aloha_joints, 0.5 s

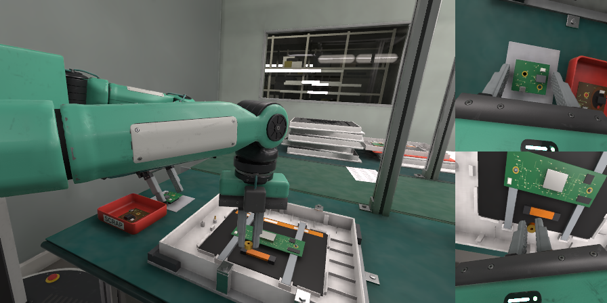R joints 84 18 -83 64 -97 92 -53, 732 -101 53, 0 1 -100, 99 15 0, 14. L joints 80 41 -96 132 -136 80 81, 496 99 24, 51 -14 -85, -26 -96 0, 67. Torso joints 490. Base. Camera 745 -466 308, -15 96 -25, 98 17 5
[1.394, 0.715, -1.672, 2.308, -2.372, 1.391, 1.411, 0.61, 1.466, 0.310, -1.443, 1.116, -1.700, 1.605, -0.924, 0.13, 0.490, 0.000, 0.000, 0.000]

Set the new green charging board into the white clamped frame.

[1.394, 0.714, -1.670, 2.307, -2.369, 1.391, 1.411, 0.46, 1.466, 0.310, -1.443, 1.116, -1.700, 1.605, -0.924, 0.00, 0.490, 0.000, 0.000, 0.000]
